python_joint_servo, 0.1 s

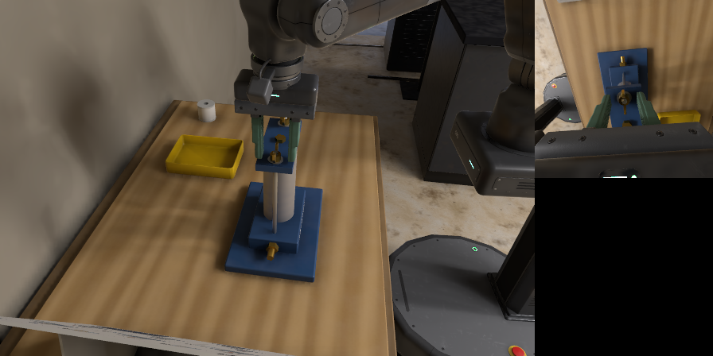R joints -38 52 44 0 84 134, 620 357 1041, 0 0 -100, 100 -9 0, 40. Torso joints 464. Base. Camera 592 883 1408, 6 -78 -62, -100 -8 0
arm.servo_j([-0.667, 0.900, 0.771, -0.004, 1.471, 2.330])
arm.gripper.move(0.040)
torso.move(0.464)
base.move(0.000, 0.000, 0.000)

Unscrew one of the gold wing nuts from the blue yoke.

arm.servo_j([-0.667, 0.901, 0.769, -0.004, 1.473, 2.330])
arm.gripper.move(0.000)
